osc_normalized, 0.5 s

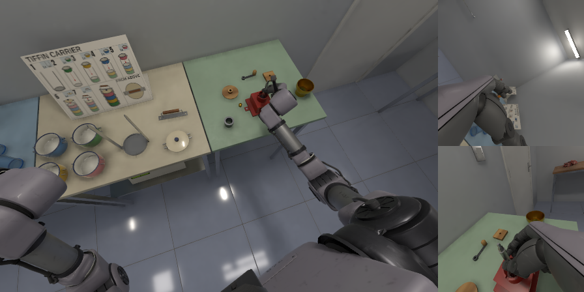R 538 -499 136, 72 11 -69, -2 -98 -18, 11, tips 16 36 125, 21 57 124, 5 67 125, -11 40 66, -27 38 60. L 586 379 483, 97 21 9, 20 -98 9, 96, tips 15 12 123, 26 -105 124, 5 -106 125, -16 -106 122, -40 -102 103. Base. Camera 207 -30 784, 31 -19 -93, -54 -84 0

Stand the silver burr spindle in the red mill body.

[0.000, 0.001, -0.031, 0.000, 0.000, 0.000, 1.00, -0.005, -0.031, 0.011, 0.003, 0.011, 0.005, 0.000, 0.000, 0.000, 0.000, 0.000, 0.000, 0.000, 0.000, 0.000, 0.000, 0.000, 0.000, 0.000, 0.000, 0.000, -1.00, 0.000, 0.000, 0.000, 0.000, 0.000, 0.000, 0.000, 0.000, 0.000, 0.000, 0.000, 0.000, 0.000, 0.000, 0.000, 0.000, 0.000, 0.000]
